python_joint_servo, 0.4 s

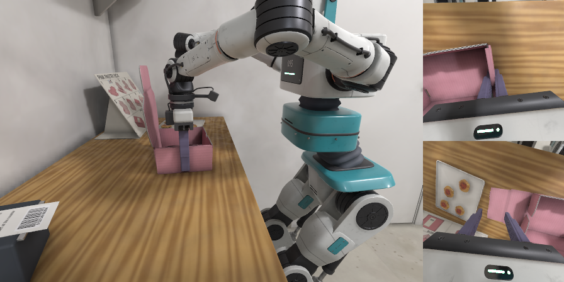R joints 117 22 -113 84 -75 88 -132, 526 -155 119, 10 -20 -97, -14 97 -21, 66. L joints 108 35 -115 95 104 -76 62, 488 185 21, 0 1 -100, -13 99 1, 9. Torso joints 275. Base. Camera 422 812 290, -2 -95 -30, -100 2 -1
right.servo_j([2.038, 0.380, -1.964, 1.468, -1.313, 1.540, -2.303])
right.gripper.move(0.066)
left.servo_j([1.887, 0.615, -2.011, 1.650, 1.810, -1.318, 1.080])
left.gripper.move(0.009)
torso.move(0.275)
base.move(0.000, 0.000, 0.000)

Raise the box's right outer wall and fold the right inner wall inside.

right.servo_j([1.968, 0.405, -2.067, 1.381, -1.423, 1.590, -2.413])
left.servo_j([1.887, 0.598, -2.020, 1.642, 1.803, -1.332, 1.088])
left.gripper.move(0.004)
